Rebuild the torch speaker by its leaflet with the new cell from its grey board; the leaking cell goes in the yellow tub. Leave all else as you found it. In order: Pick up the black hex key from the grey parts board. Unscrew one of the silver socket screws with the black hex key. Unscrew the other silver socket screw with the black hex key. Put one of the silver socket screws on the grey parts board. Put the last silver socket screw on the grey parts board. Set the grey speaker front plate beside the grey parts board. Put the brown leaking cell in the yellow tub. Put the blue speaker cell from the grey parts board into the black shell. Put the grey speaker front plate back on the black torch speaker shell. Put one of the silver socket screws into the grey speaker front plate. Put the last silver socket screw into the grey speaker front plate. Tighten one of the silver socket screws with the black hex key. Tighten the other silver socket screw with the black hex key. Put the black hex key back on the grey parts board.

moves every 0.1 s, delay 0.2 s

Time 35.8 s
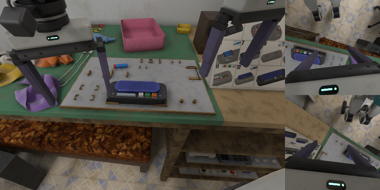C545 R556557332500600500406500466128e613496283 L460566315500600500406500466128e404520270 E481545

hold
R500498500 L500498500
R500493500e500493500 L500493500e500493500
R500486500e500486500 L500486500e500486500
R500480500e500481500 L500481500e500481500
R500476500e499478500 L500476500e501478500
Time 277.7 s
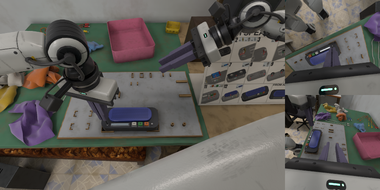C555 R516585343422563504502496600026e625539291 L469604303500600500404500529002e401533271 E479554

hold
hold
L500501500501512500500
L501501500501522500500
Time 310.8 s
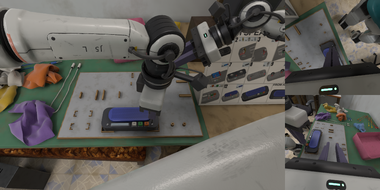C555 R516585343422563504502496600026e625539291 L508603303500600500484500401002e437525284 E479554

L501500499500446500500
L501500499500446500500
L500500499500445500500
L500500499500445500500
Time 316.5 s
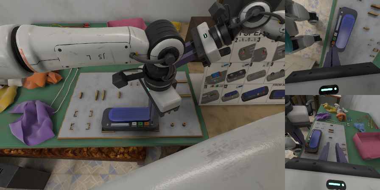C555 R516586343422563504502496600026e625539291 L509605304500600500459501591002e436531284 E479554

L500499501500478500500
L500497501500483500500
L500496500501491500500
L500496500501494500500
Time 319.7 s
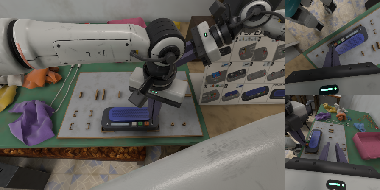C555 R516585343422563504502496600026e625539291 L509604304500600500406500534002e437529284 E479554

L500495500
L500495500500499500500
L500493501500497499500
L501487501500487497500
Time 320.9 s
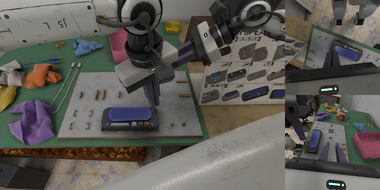C555 R516585343422563504502496600026e625539291 L509590308518598500419515444002e426524282 E479554

L497501518489463491500
L497502518488463491500
L496502518487463491500e489506497
L496501519485464490500e490506497
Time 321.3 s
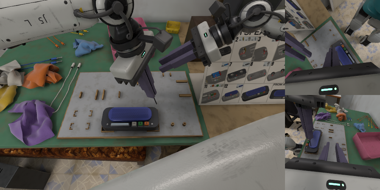C555 R516585343422563504502496600026e625539291 L507589316532595500465512407002e420528280 E479554

L497501518484465490500
L496502518483465491500
L496500518482465491500
L496500518480466491500
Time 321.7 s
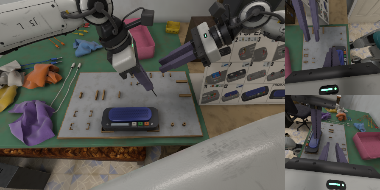C555 R516585343422563504502497600026e625539291 L506590324545589500519491402002e416531279 E479554

L496501518479467490500
L497501519479468490500
L497500519478469491500
L496500518476470491500
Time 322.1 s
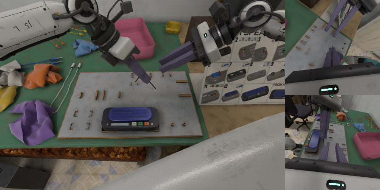C555 R516585343422563504502496600026e625539291 L504591332557582500560459431002e413536278 E479554

R499501500 L497501517476471491500
R495504500 L497500515481478493500
R490509501 L497500512487485495500
R483515502 L499500506493492497500
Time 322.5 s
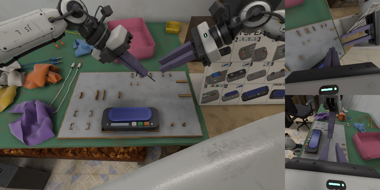C555 R515585343422563504502496600026e624539291 L502591340567574501573434483002e414540278 E479554

R477518502 L500500502
R480516502
R486512501
R492507501
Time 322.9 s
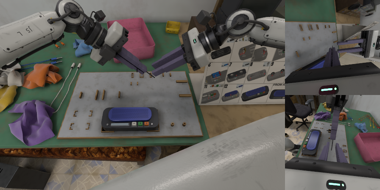C555 R508591344422563504502497600026e621542296 L502591343571570502570429502002e414541278 E479554

R496503501500500500474
hold
R499500500 L500500500499500500500
hold
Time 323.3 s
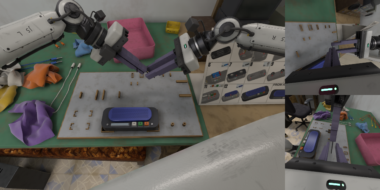C555 R504595344422563504502497600026e618544299 L502591343571571502571429501002e414541278 E479554

hold
hold
hold
hold
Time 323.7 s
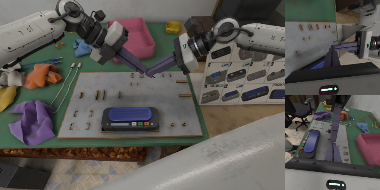C555 R504595344422563503502497600002e618544299 L502591343571571501570429502002e415541278 E479554

L500501500500500500518
hold
hold
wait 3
L496496500
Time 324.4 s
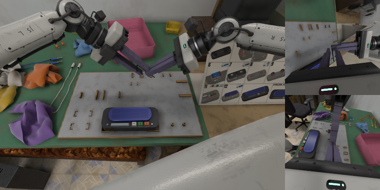C555 R504595344422563504502497600002e618544300 L502591343571570501570429502020e415541278 E479554

L490490500
R505501500498502499500 L480482499
R514503500496504497500 L470474496
R522504500492508493500 L464473491502502502540
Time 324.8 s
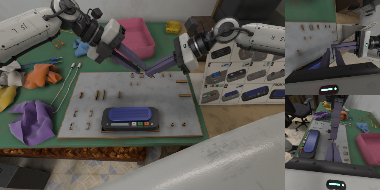C555 R504595344422563504502497600002e618544299 L499588343571571501571429502020e414540278 E479554

R528505500486515488500 L462480484504504506540
R530506501483519486500 L462489479505507509540
R531507501483521485500 L464495477506509511540
R532507501484523485500 L466499476507510512540
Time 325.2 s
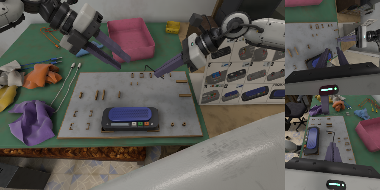C555 R514597344432573506520511597002e620542297 L483578338567575502575433496046e403534272 E479554

R532506501485524485500 L466499476506510513540
R532506501487525485500 L466498476505511513532e485483484
R531507502489525484500 L466498476505511512500e485484483
R530509501490526485500 L466499476505511512500
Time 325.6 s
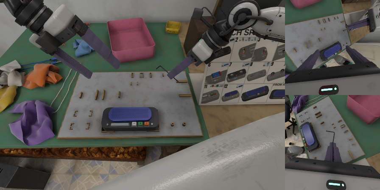C555 R528599345452587507555524580002e621539296 L468577328552585501584449479126e394528264 E479554

R529511502492527485500 L466498476504511512500
R528515502494527485500 L470498479503510511500
R525519502496528485500 L477498484502507508500
R520524503498528486500 L486500490501504505500
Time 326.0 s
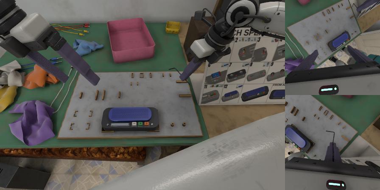C555 R541604346476597509586517548002e620539297 L453577317536593501586467462128e387523256 E479554

R516527503499528486500e485504517 L494500496
R512528503500522489500 L499500499
R506525504501512494500
R502518502500505498500
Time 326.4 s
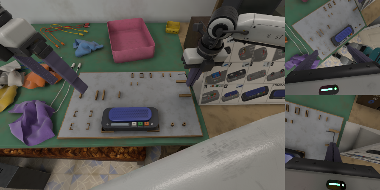C555 R550614347501599510600498509002e616540303 L448576313531595501586473457128e384521252 E479554

R501508500
hold
hold
hold
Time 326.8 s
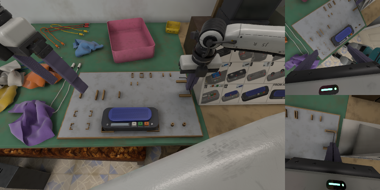C555 R551621347505599510600495501002e613542305 L448576313531595501586473457128e384521252 E479554

hold
R499505501
R500509501
R500511501
R500511501
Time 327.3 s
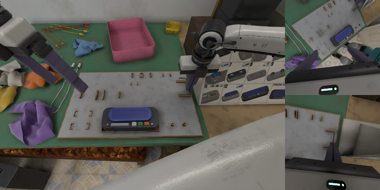C555 R551622348505599510600495502002e613542305 L448576313531595501586473457128e384521252 E479554

R500508501
R500504501500500500515
R500502500500500500512
hold
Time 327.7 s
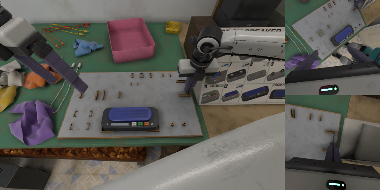C555 R551626348505599510600495502002e612544306 L448576313531595501586473457128e384521252 E479554

hold
hold
hold
hold
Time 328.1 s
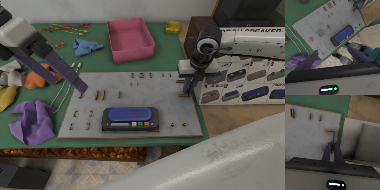C555 R551626348505599510600495502014e612544306 L448576313531595501586473457128e384521252 E479554

hold
R500497500
R499491499
R497479496
R493469492
R488462487499500500500
R482460481497500501540
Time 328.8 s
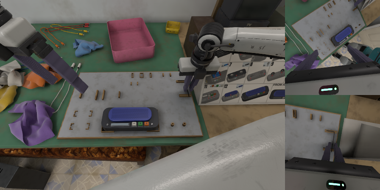C555 R550622347505599510600495502014e613543305 L448576313531595501586473457128e384521252 E479554

R476462476496500502540
R471467472495500502540e487489513
R468472469495500502540
R469476469495500502540
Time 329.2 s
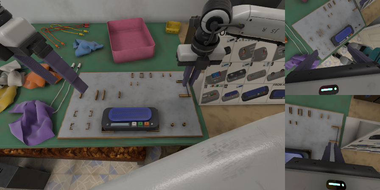C555 R544607341503600508600496502014e611539307 L448576313531595501586473457128e384521252 E479554

R475482475496500502540
R483488484497500501529
R491494492
hold
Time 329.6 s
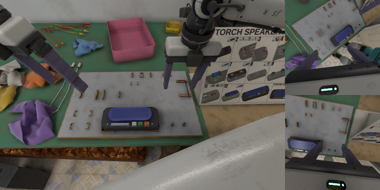C555 R530594327500600502600500502092e604535313 L448576313531595501586473457128e384521252 E479554

hold
hold
hold
hold
R500501501
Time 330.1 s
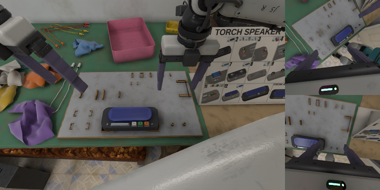C555 R528592325500600500600500502100e602535315 L448576313531595501586473457128e384521252 E479554

hold
hold
hold
hold
hold
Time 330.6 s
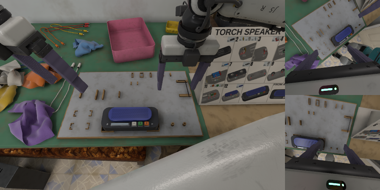C555 R528593325500600500600500502100e602535315 L448576313531595501586473457128e384521252 E479554

hold
hold
hold
hold
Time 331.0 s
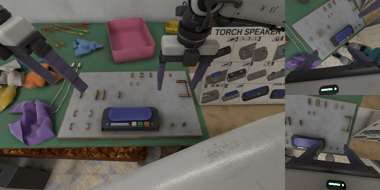C555 R528593325500600500600500502100e602535315 L448576313531595501586473457128e384521252 E479554

hold
hold
hold
hold
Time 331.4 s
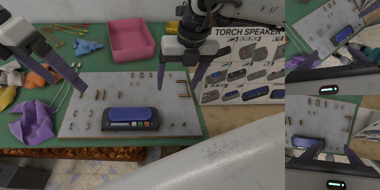C555 R528593325500600500600500502100e602535315 L448576313531595501586473457128e384521252 E479554

done
